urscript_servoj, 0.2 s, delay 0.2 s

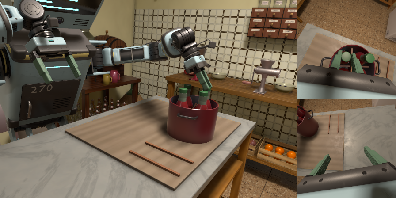R joints 140 40 -75 124 -94 90 65, 471 -109 241, 54 20 -82, 34 -94 0, 105. L joints 133 45 -85 79 -110 83 49, 694 357 198, 55 16 -82, 28 -96 0, 28. Torso joints 355. Base. Camera 1127 -397 393, -67 68 -30, 70 72 6
servoj([2.4495, 0.6996, -1.3087, 2.1594, -1.6415, 1.5639, 1.1386]) # right
rq_move(12) # right
servoj([2.3265, 0.7936, -1.4802, 1.3812, -1.9258, 1.4427, 0.8586]) # left
rq_move(190) # left
set_torso([0.355])
set_base([0.000, 0.000, 0.0000])

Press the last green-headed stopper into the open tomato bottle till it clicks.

servoj([2.4580, 0.6919, -1.3046, 2.1437, -1.6353, 1.5697, 1.1308]) # right
servoj([2.3217, 0.7829, -1.5153, 1.3425, -1.8935, 1.4186, 0.8422]) # left
rq_move(255) # left
set_torso([0.350])
